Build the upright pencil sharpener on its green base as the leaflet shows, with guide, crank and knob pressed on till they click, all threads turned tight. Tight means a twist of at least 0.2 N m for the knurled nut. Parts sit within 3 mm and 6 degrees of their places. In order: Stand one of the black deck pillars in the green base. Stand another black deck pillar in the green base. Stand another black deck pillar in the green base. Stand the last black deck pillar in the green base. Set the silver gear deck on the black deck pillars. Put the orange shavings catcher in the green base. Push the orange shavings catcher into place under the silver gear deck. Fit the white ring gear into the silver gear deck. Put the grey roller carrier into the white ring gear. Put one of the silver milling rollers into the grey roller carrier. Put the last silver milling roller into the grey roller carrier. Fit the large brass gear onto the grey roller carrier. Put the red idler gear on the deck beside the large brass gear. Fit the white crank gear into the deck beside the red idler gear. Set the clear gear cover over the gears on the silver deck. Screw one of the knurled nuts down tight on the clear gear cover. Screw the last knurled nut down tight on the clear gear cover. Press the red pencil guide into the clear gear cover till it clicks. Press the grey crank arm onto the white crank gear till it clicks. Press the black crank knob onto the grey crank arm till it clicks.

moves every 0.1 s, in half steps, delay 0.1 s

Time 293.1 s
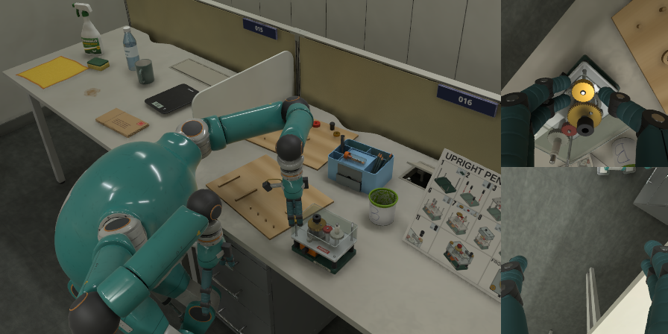C536 R462743468500600500528500596126t500425646i512574647m488574647e412704416 L513765549505600498506502600030t500524645i512477647m488477647e518723623

L498500499501430502500e500488494
L499500498501406502500
L499500498501392502500
L498500501501384502500e500484492
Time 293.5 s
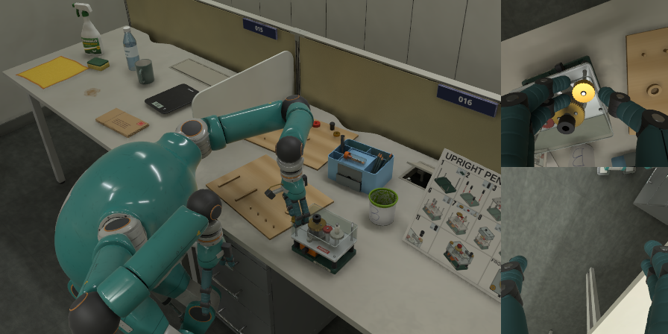C536 R462743468500600500529500596126t500425646i512574647m488574647e412704416 L513765549505600501452501588031t500524645i512477647m488477647e518722621

L498500501501384502500
L499500498500384500500
L501500498500384500500
L501500498501384502500e498486499
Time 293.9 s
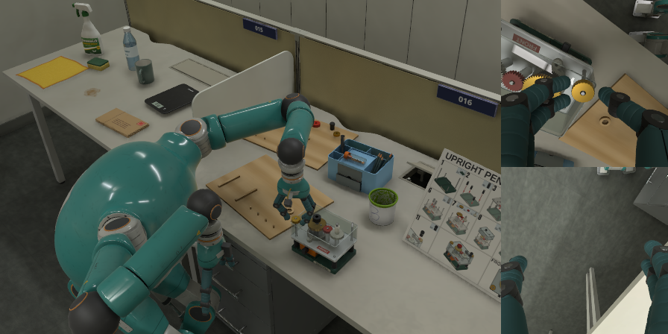C536 R462743468500600500528500596126t500425646i512574647m488574647e412704416 L512765549503600504405501531031t500524645i512477647m488477647e519719620

L501500498501384502500
L501500498500384500500
L502500499500384500500
L502500499498384501500e495486512
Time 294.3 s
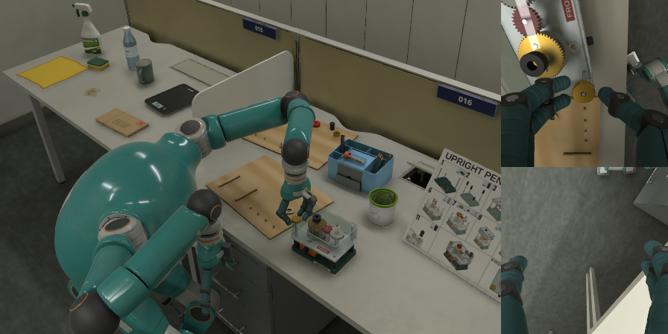C536 R462743468500600500529500596126t500425646i512574647m488574647e412704416 L513766548498600505421501438031t500524645i512477647m488477647e518717619

L502500499499384502500
L501498502501384502500
L501500502501384502500e494484514
L502500499500384500500
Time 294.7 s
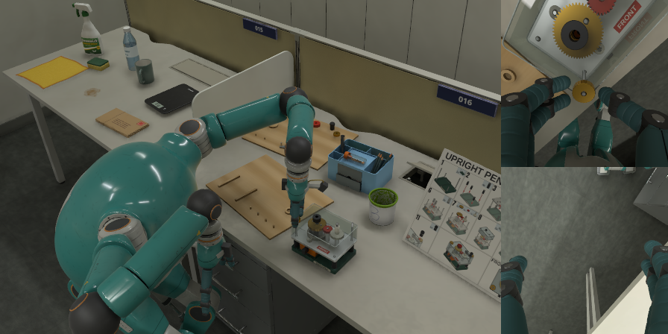C536 R462743468500600500529500596126t500425646i512574647m488574647e412704416 L513765548495600501496501400031t500524645i512477647m488477647e517714622

L502500501500384500500
L501500502501384502500
L501500502499384502500e492484515
L501500502501384502500
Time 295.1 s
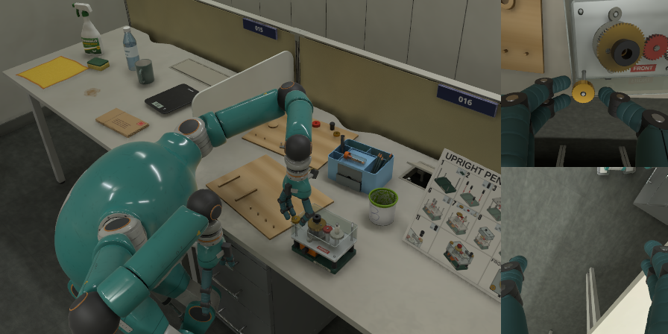C536 R462743468500600500528500596126t500425646i512574647m488574647e412704416 L513765548495600498566501425031t500524645i512477647m488477647e516711624

L501498502501384502500
L501500502501384502500e493480504
L501500502501386502500
L498500501500386500500
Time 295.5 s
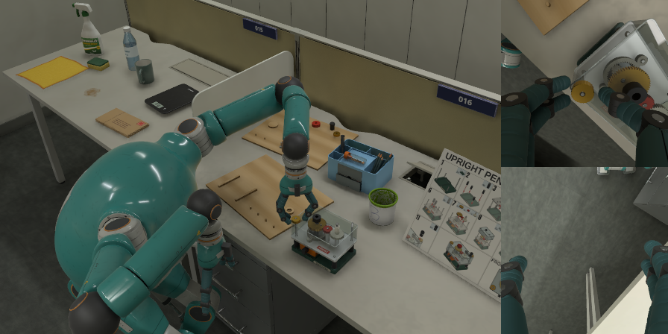C536 R462743468500600500528500596126t500425646i512574647m488574647e412704416 L513765549499600495599502513031t500524645i512477647m488477647e514708626

L498500501500386500500
L498500501499396502500e493480498
L498500501499412502500
L498500501500448500500
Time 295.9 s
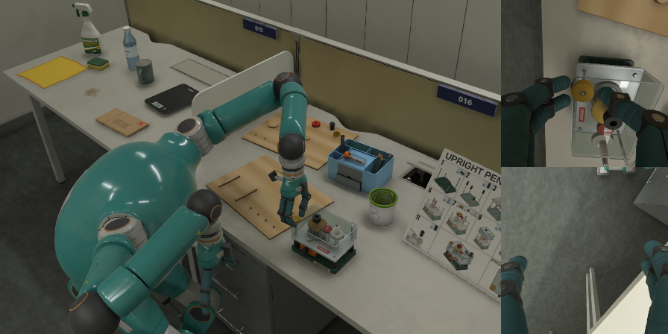C536 R462743468500600500528500596126t500425646i512574647m488574647e412704416 L513766549503600495566502575031t500524645i512477647m488477647e513704626

L500500500500482500500
hold
hold
Lt500496500i500505499m500504500
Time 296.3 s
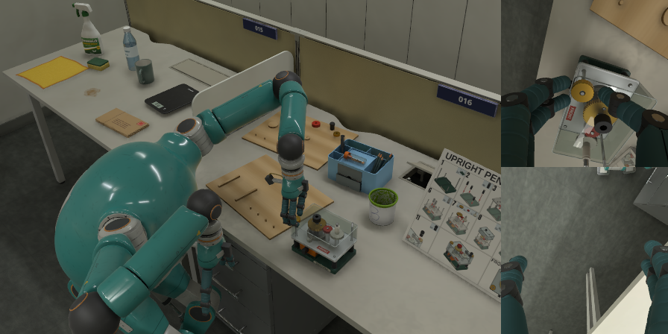C536 R462743468500600500529500596126t500425646i512574647m488574647e412704416 L513766549504600496547502588031t500524645i512477647m488477647e513703626

Li500506499m500505500
Lt500496500i500506500m500505500
Lt500496500i500505500m500505500
Lt500496500i500499500m500505500
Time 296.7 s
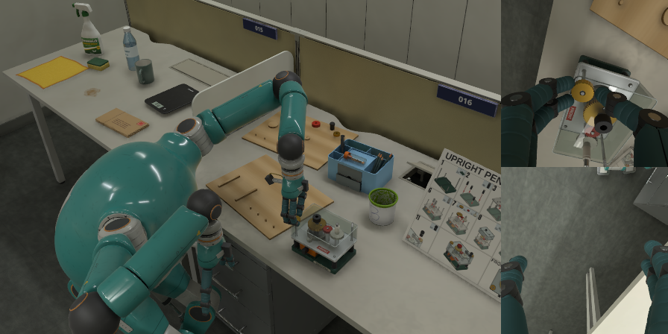C536 R462743468500600500528500596126t500425646i512574647m488574647e412704416 L513765549504600496547502588022t500520645i512481647m488481647e513703626

L500500500t500496500i500499500m500505500
Lt500499500i500502500m500501500
Lt500490496i500510497m500508497
Lt500482492i500517494m500515494
Lt500484493i500514495m500514494
Lt500482492i500515494m500514494
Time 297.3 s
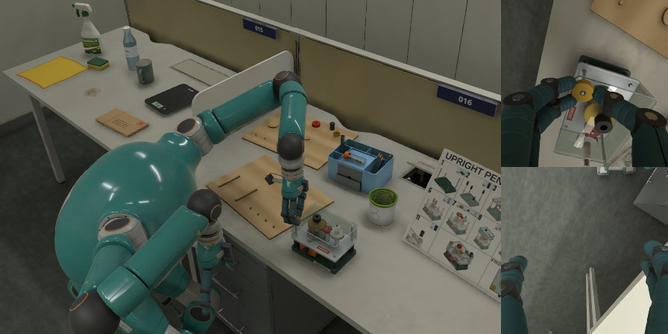C536 R462743468500600500528500596126t500425646i512574647m488574647e412704416 L513765549504600496547502588016t500517645i512483647m488485647e513703626

hold
hold
Lt500483492
L500500500500504500500
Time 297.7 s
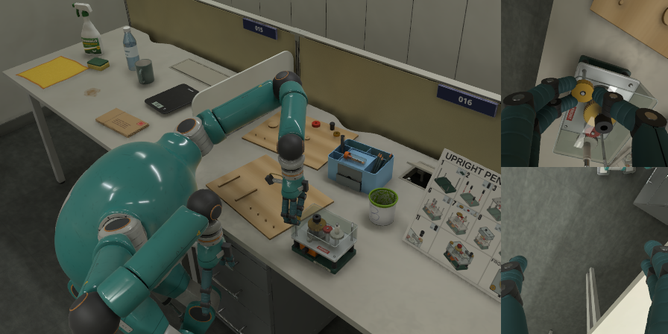C536 R462743468500600500528500596126t500425646i512574647m488574647e412704416 L513766549504600496547502588015t500517645i512483646m488485646e513703626

L500498500500528500500
L500498500500554500500
L502500499499574498500
L502498499499586498500
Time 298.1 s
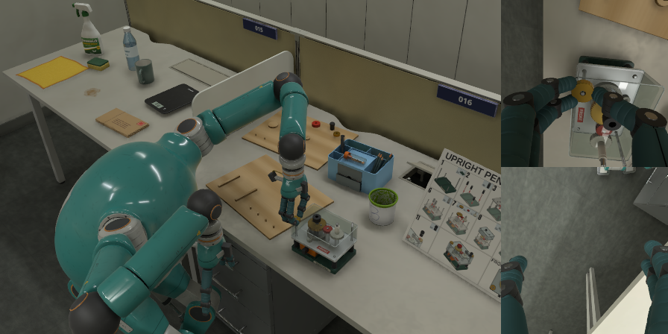C536 R463743468500600500528500596126t500425646i512574647m488574647e412704416 L513766549502600495570502572015t500517645i512483646m488485646e513704626

L502498499501590498500
L502500499501588498500e504510499
L500500500500580500500
L500498500500568500500
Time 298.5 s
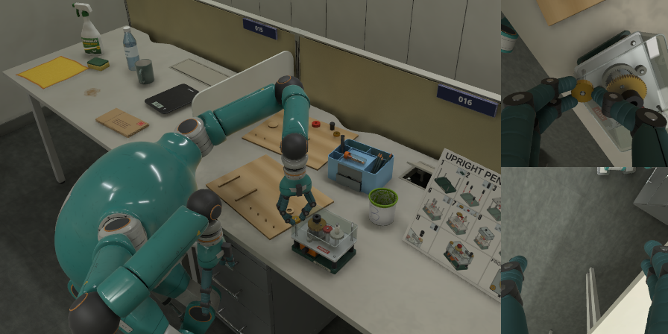C536 R462743468500600500528500596126t500425646i512574647m488574647e412704416 L513766549499600495599502515015t500516645i512483646m488485646e514707626

L500500500499540498500t500482492i500515494m500514494
L500500500499514498500t500479490i500517493m500516493
Lt500478489i500518492m500517492
hold
